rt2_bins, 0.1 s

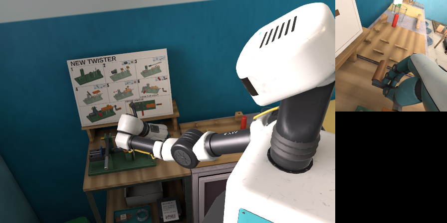R 550 -371 82, 19 -33 -93, -77 -63 7, 2, tips 16 38 124, 26 55 126, 7 55 125, -10 43 56, -22 42 51. Base. Camera -39 363 911, 48 -65 -59, -83 -55 -7

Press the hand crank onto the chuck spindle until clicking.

0 127 127 128 128 128 128 255 128 128 128 128 128 128 128 128 128 128 128 128 128 128 128 128 128 128
